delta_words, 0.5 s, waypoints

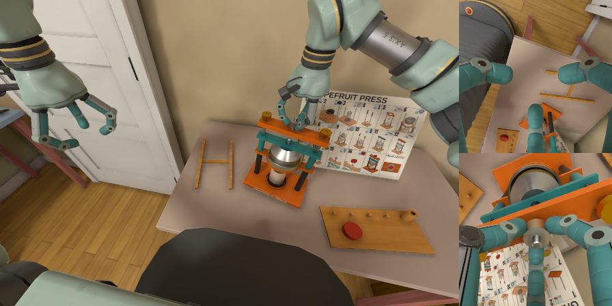R 178 301 394, 0 100 1, -18 -1 98, 24, tips 0 -19 146, 18 10 147, -17 11 146. L -301 262 295, 0 100 1, -63 0 78, 50, tips 0 33 133, 28 -16 134, -28 -16 134. Base. Camera 601, 0 73 68, 100 0 0

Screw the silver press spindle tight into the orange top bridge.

R near 1 ccw 1 open 4t500497500i502502500m498501500 L right 0 open 1t500500500i500500500m500500500 B500500500
